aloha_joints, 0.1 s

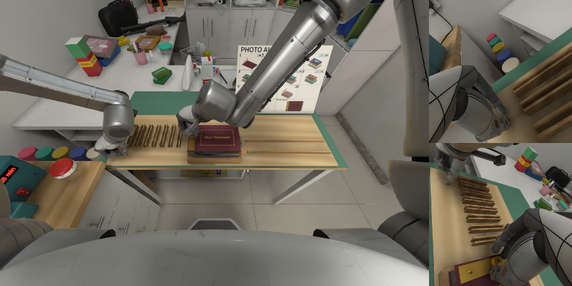R joints 121 31 -127 131 23 -36 121, 462 88 114, 1 -1 -100, 69 72 0, 18, tips 16 32 134, 26 67 135, 7 67 134, -11 46 60. L joints 97 71 -123 122 -108 83 -18, 431 385 24, 1 0 -100, 0 -100 0, 0, tips 17 -41 133, 18 -62 134, 7 -47 79, -11 -44 69. Torso joints 617. Base. Head 0 55. Camera 126 0 537, 57 0 -82, 0 -100 0
[1.696, 1.231, -2.144, 2.128, -1.891, 1.455, -0.313, 0.00, 0.017, -0.041, 0.133, 0.018, -0.062, 0.134, 0.007, -0.047, 0.079, -0.011, -0.044, 0.069, 2.120, 0.536, -2.212, 2.286, 0.402, -0.627, 2.115, 0.18, 0.016, 0.032, 0.134, 0.026, 0.067, 0.135, 0.007, 0.067, 0.134, -0.011, 0.046, 0.060, 0.617, 0.000, 0.000, 0.000, 0.000, 0.959]

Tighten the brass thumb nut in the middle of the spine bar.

[1.686, 1.225, -2.147, 2.122, -1.894, 1.450, -0.314, 0.03, 0.017, -0.037, 0.134, 0.017, -0.066, 0.135, 0.007, -0.047, 0.079, -0.011, -0.044, 0.069, 2.058, 0.613, -2.236, 2.124, 0.179, -0.147, 1.769, 0.18, 0.016, 0.032, 0.134, 0.026, 0.068, 0.135, 0.007, 0.068, 0.135, -0.011, 0.044, 0.065, 0.617, 0.000, 0.000, 0.000, -0.001, 0.958]
